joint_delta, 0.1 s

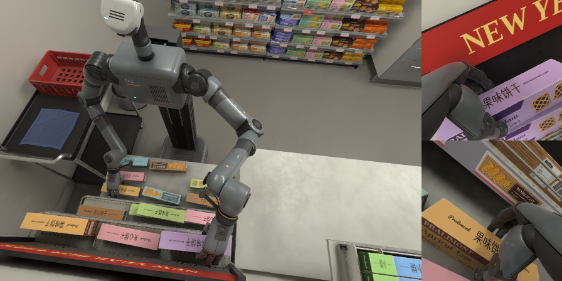R joints 0 41 -50 94 -22 -38 76, 479 -192 50, 14 1 -99, 99 4 14, 62, tips 17 7 124, 27 85 125, 6 85 124, -16 85 121. L joints 34 62 -7 99 65 -69 30, 671 350 522, 20 -29 -94, -98 -3 -20, 47, tips 17 -13 124, 26 -78 125, 6 -76 125, -15 -75 120. Torso joints 774. Base. Camera 662 366 1254, -44 -7 -89, -18 98 1

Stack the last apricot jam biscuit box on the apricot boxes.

R499489501480487513507480t500510500i499489500m500488500r501488500 L497501502505500499504502t500502500i500500500m500499500r500498500 B500500500
